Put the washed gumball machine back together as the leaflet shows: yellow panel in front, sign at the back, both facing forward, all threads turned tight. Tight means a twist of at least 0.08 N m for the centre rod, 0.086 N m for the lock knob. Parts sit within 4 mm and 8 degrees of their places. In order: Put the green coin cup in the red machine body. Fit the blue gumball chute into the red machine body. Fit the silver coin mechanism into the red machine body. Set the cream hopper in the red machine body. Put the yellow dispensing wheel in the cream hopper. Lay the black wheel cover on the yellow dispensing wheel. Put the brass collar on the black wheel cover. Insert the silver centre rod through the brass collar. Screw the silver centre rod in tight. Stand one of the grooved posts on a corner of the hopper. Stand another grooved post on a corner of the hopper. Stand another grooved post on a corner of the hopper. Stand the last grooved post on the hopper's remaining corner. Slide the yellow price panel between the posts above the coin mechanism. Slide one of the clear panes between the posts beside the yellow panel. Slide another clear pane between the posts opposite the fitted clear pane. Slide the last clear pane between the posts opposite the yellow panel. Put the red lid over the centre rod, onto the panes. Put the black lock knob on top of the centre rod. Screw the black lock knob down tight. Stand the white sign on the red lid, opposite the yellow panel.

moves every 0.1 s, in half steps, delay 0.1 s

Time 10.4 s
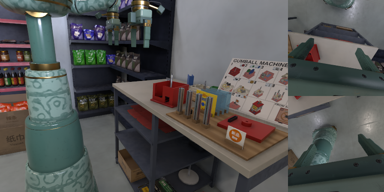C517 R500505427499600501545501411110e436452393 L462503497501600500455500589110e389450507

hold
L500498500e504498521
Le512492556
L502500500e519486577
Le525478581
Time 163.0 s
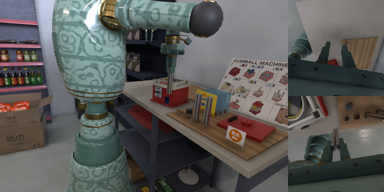C517 R536532449500600499559499419017e548485376 L513495599500600500598500519030e444459598

R458450584502492500500
R466450587502492500500
R472450589502492500500e525464616
R475454592502494502500e515472610
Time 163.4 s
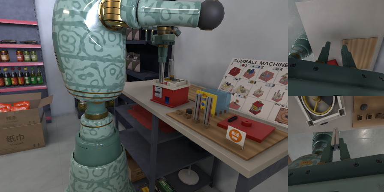C517 R528521467500600499564499423017e558478400 L513495599500600500598500519030e444459598

R481462594502494502500
R486484585502494500500
R490508569502494500500
R493524543502496500500
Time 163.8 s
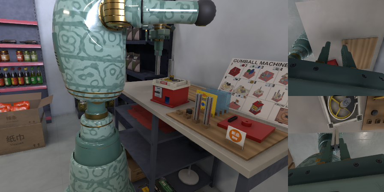C517 R524516486500600499567499426017e560472422 L513495599500600500598500519030e444459598

R498532520502496500500
R499524506
hold
hold
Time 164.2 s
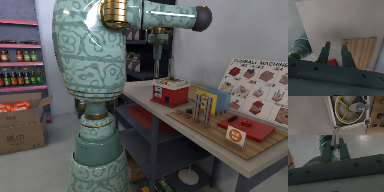C517 R523521490500600500569500427017e559476428 L513495599500600500598500519030e444459598

hold
R500502498
R500506498
R500508498e498514502
R500510496
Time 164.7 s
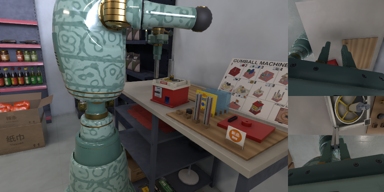C517 R523522490500600500569500427017e559477428 L513495599500600500598500519030e444459598

R500510498
R498512498
R498512500
R498510500
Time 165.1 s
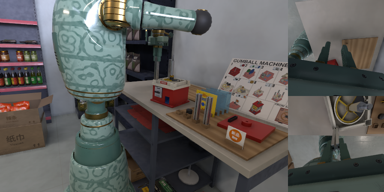C517 R523524490500600500569500427017e559480427 L513495599500600500598500519030e444459598

R500510500
R500510498
R500510498
R500510498
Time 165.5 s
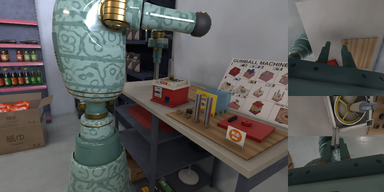C517 R523527490499600500569500427017e559482427 L513495599500600500598500519030e444459598

R500508500
R500504500498500498500
hold
hold
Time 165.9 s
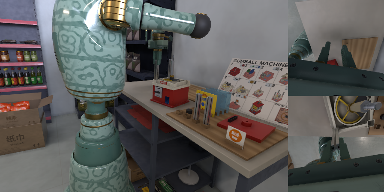C517 R523528490500600500569500427017e559483427 L513495599500600500598500519030e444459598

hold
R500502498500500500513
hold
hold
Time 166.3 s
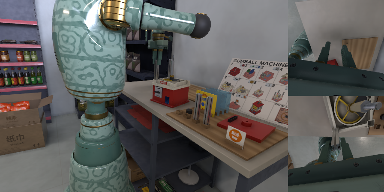C517 R523528490500600500569500427030e559483427 L513495599500600500598500519030e444459598

hold
R498488500
R498468500
R501452488500502500500e505466491
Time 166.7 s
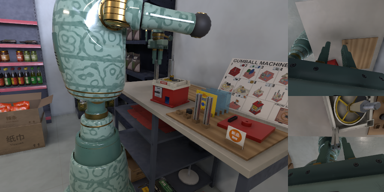C517 R523527490500600500569500427030e559483427 L513495599500600500598500519030e444459598

R506448464502504502500
R511462437504504502500
R516490411504506502500
R522514398502508502500e492520378
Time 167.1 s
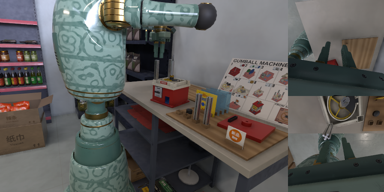C517 R525518481499600502567502426030e560476419 L513495599500600500598500519030e444459598

R526526392500508500500e479530371
R530528393500506500500e465528365
R536528393498506500500
R544530396496508500500
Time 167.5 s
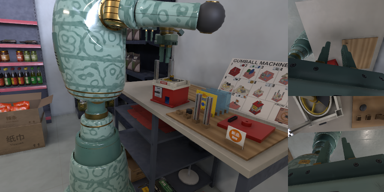C517 R531523459498600503563504422030e556481392 L513495599500600500598500519030e444459598

R552530401496508498500
R557530404496508498500
R563528407498506498500
R569528411498506498500
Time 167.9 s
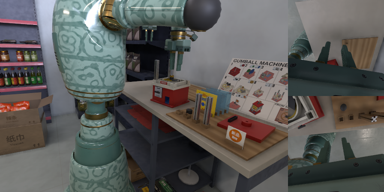C517 R543530438499600502558502419030e542481367 L513495599500600500598500519030e444459598

R572530416496508500500
R569532423498508500500
R562534435498506500500
R548534449498506500500
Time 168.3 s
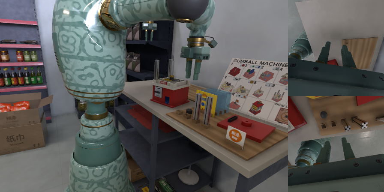C517 R558536421499600501554502416030e530478355 L513495599500600500598500519030e444459598

R530534469
R514526485500502498500
R505512494500502498500
hold
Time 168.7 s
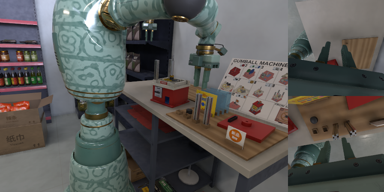C517 R564543416499600501552501415030e527477353 L513495599500600500598500519030e444459598

hold
hold
hold
R500518504500500500506
R500536504
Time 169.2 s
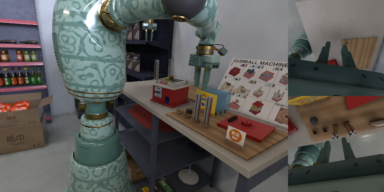C517 R564543416500600501552501414031e527477353 L513495599500600500598500519030e444459598

R500546502
R500546500
R498538500
R498526500
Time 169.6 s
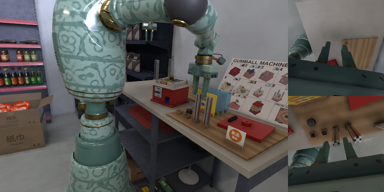C517 R564553416499600501552501414036e529480354 L513495599500600500598500519030e444459598

R500512500
hold
hold
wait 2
R498500500498500500464
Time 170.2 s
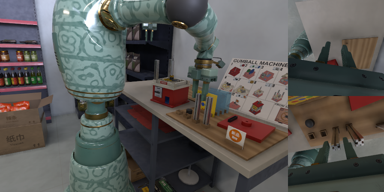C517 R564555416499600501552501414036e529481355 L513495599500600500598500519030e444459598

hold
hold
hold
R500496500
R500480500
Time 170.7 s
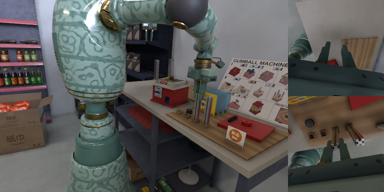C517 R564555416499600500552500414017e529481355 L513495599500600500598500519030e444459598

R500460500500498500500
R501440508500496498500
R502428520500496500500
R503428547500494500500
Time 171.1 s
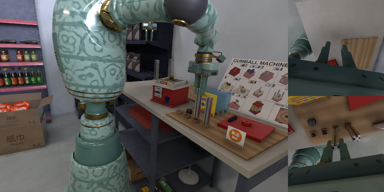C517 R564548417500600500553500415017e529479354 L513495599500600500598500519030e444459598

R504438571500492500500
R506450589498492500500
R507462597500494500500
R507468599500494500500
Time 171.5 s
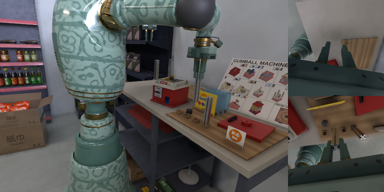C517 R565534430500600500557499418017e538482363 L513495599500600500598500519030e444459598

R505468597500492500500
R505468597500492500500
R505468599502492500500
R505470599502492500500
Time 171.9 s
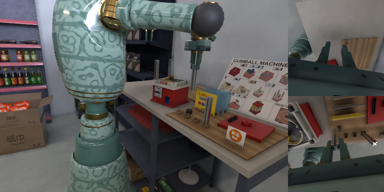C517 R566528451500600499561499421017e551484382 L513495599500600501598500519030e444459598

R505470597502494500500
R505470597500494498500
R503472593500492498500
R502480585
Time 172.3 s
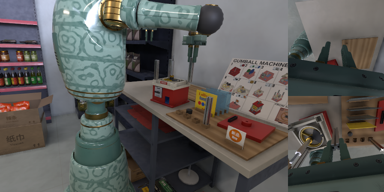C517 R567521472500600499565499424017e558481402 L513495599500600501598500519030e444459598

R504492571502494500500
R504504549
R503514527502498498500
R501512510
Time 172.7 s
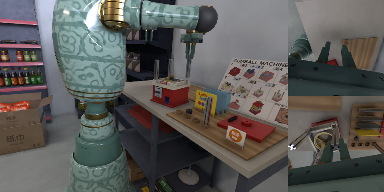C517 R568519488500600499569499427017e560479417 L513495599500600500598500519030e444459598

hold
hold
hold
hold
R498504498
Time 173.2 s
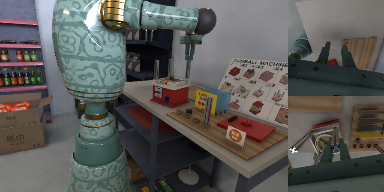C517 R568521489500600499569499427017e560480418 L513495599500600500598500519030e444459598

R498508498500498502500
R498510498
R500512498502500502500
R500512498
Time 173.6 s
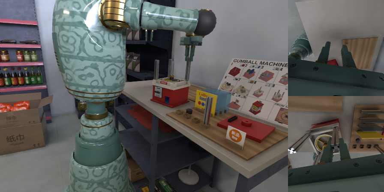C517 R568523489499600499569500428017e560481418 L513495599500600500598500519030e444459598

R498510498500500500500
R498510500
R498510500
R498510500
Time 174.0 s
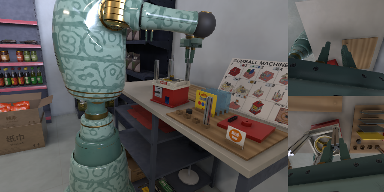C517 R568525489500600500569500428017e560483418 L513495599500600500598500519030e444459598

R498510500
R498510500
R498510500
R498506500
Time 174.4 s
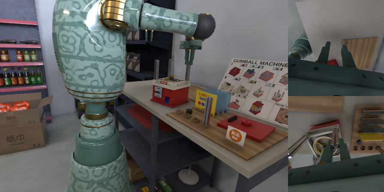C517 R568528489499600500569500428017e559485418 L513495599500600500598500519030e444459598

hold
hold
R498500500500500502513
hold
hold
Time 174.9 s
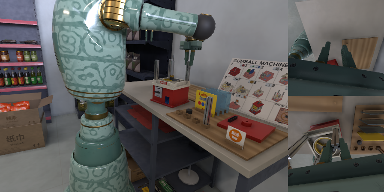C517 R568528489499600500569500428031e559485418 L513495599500600500598500519030e444459598

hold
R498488498e500500500
R498468498
R495452487502502498500
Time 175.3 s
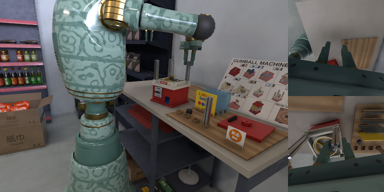C517 R568528489499600500569501428030e559485418 L513495599500600500598500519030e444459598

R490446465504504498500
R481464437506504501500
R476494413506506501500
R474518396506508501500
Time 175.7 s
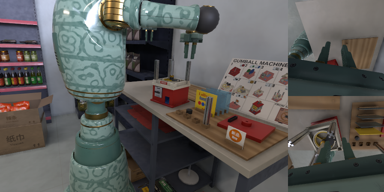C517 R566518482499600503568502426030e560479410 L513495599500600500598500519030e444459598

R476526393504508500500e467524385
R480528391502506500500
R487530390500506500500
R495530389498508502500
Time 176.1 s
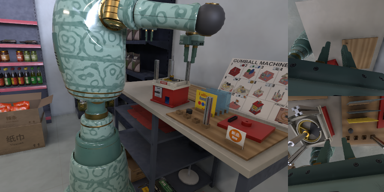C517 R562523460500600506564505423030e553483386 L513495599500600500598500519030e444459598

R501530387496508502500
R509530388496508500500
R517528391494508499500
R521528390494508501500
